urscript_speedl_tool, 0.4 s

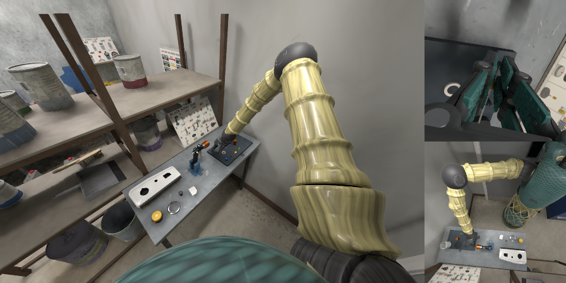R 23 741 738, -34 88 33, -63 -48 61, 8. Base. Head -19 42. Camera 801, 0 67 74, 100 0 0

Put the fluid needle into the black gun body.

speedl(in_tool([0.220, -0.020, -0.092, -0.17, 0.02, -0.01]), a=5)
rq_move(255)
set_base([0.000, 0.000, 0.003])
set_head([0.00, 0.00])
